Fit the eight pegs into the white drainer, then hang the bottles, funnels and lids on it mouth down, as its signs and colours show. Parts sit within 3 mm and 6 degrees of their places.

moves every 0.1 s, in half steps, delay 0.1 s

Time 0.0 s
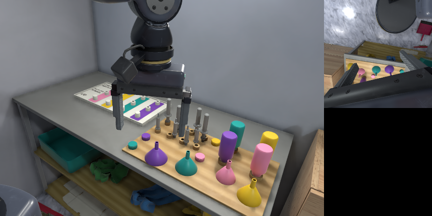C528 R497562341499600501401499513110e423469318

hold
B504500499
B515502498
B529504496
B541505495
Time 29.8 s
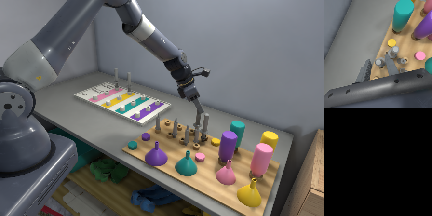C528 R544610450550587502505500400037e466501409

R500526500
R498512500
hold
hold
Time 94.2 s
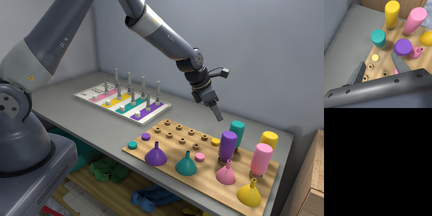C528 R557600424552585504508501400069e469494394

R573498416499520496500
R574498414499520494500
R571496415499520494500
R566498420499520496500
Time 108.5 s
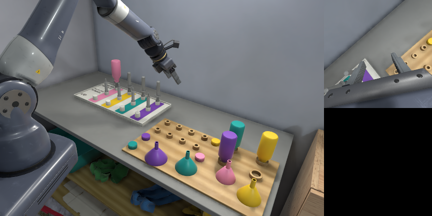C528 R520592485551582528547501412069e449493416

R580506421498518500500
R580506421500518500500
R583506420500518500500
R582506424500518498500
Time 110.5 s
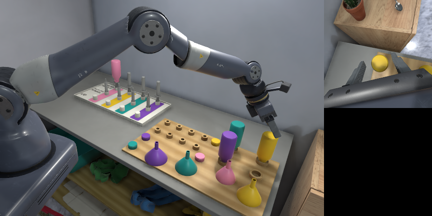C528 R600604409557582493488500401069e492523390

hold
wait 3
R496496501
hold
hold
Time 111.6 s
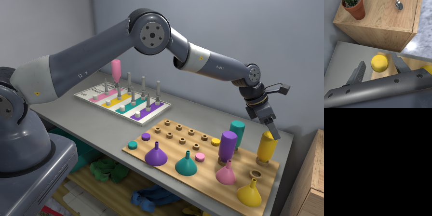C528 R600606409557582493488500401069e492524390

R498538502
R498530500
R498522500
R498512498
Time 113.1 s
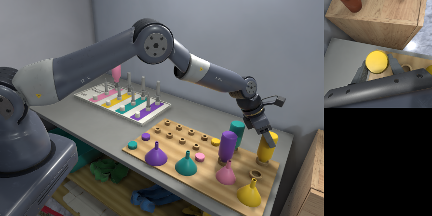C528 R600615409557582493488500401051e494530391

R498462500
R498436502
R493420503
R488402510500498500500
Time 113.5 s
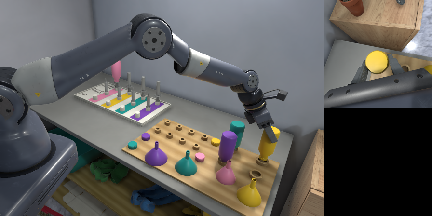C528 R600605410557582493488500401051e491523390

R478400518500496500500
R464404533500492500500
R451418549500490500500
R438438562500486500500
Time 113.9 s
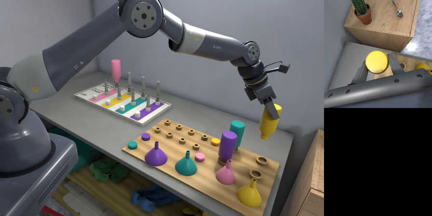C528 R596587414557582495492500400051e486512391

R428454570500484500500
R423474573500484500500
R420486577500482500500
R418492578502482500500
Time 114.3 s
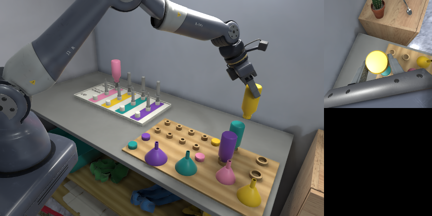C528 R581577428558582501503500400051e475500394

R420494579502482502500
R420498577500482502500
R420498579500482500500
R418496578500482500500
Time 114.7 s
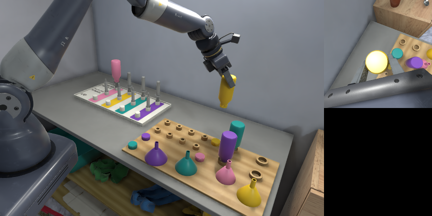C528 R563576446557582509516500401051e465493399

R420496575500482500500
R420494577502482500500
R418496578502482500500
R418496576500482500500
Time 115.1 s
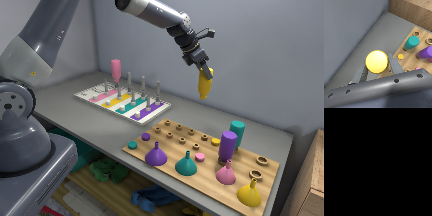C528 R546575463555582517530500404051e456489404

R420496577500482500500
R418496576500482500500
R418496575500482500500
R418496576502482500500
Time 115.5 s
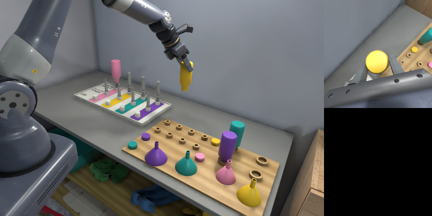C528 R528575480553582524542500409051e449488409

R420496577502482502500
R420496575500482502500
R420496577500482500500
R418496576502482500500
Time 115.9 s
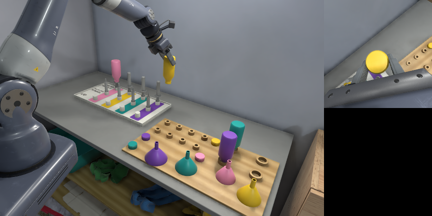C528 R510574497548582531554500416051e442488414

R418496576502480500500
R418496576500480500500
R418496575500482500500
R418496576502482500500
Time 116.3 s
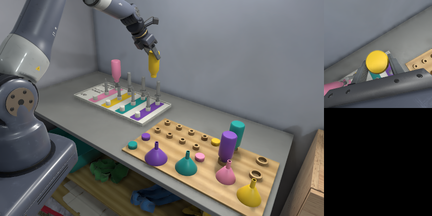C528 R492573514544582538565500424051e436491421

R420496575502482500500
R420496575500482500500
R420496575500482500500
R426498568502484500500
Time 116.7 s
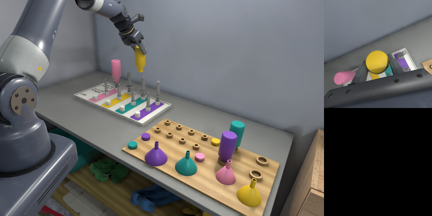C528 R474573531538582543575500434051e430497429

R436502558502486500500
R459514536500490500500
R480524518
R493518505
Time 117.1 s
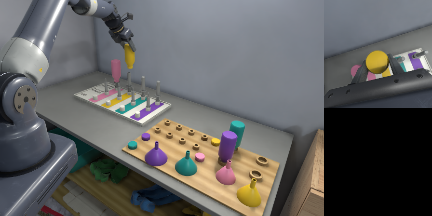C528 R461574544533582547581500442051e426504436

R498504500502498500500
hold
hold
hold
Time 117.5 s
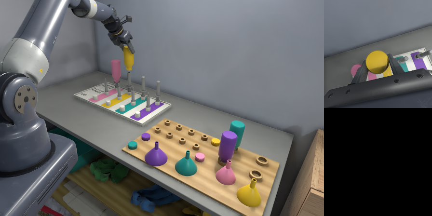C528 R460577545533581548582501443051e425505437

hold
R503500497
R503500495
hold
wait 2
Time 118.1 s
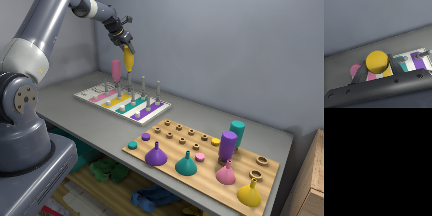C528 R460577544533582548582501443051e426504437

R498520498
R497546497
R496562499
R498566498
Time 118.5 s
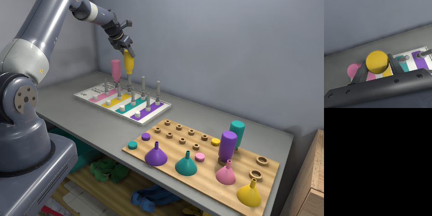C528 R460584544533581548582501443051e426506438

R500562498500500498500
R501556496
R498542498
R500526498
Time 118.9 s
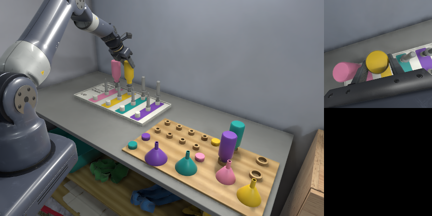C528 R460597544534581548582500443051e426511442

R500514498
hold
hold
hold
R500498498500500500518
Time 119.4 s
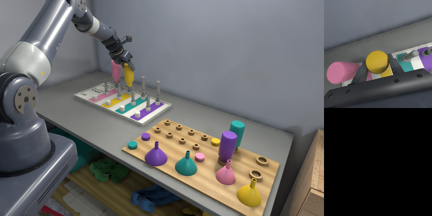C528 R460600544534581548582500443051e426513443

hold
hold
hold
hold
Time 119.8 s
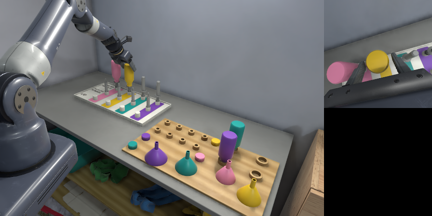C528 R460600544534581548582500443069e426513443

hold
hold
hold
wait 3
R500494498
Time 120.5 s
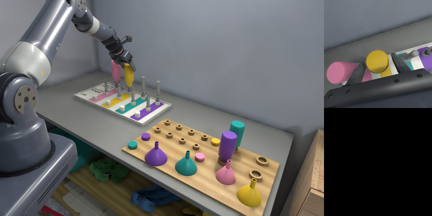C528 R460600544534581548582500443069e426513443

R500470498
R501446496
R506430491500502500500
R516432483500504502500
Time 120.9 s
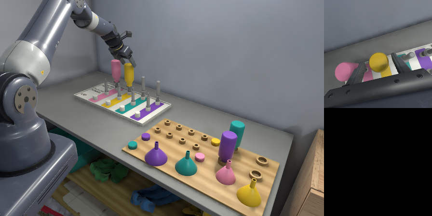C528 R460592544534581548582500443069e426510441

R534456464500508502500
R555480444500512500500
R568500431498516500500
R574506424498518502500
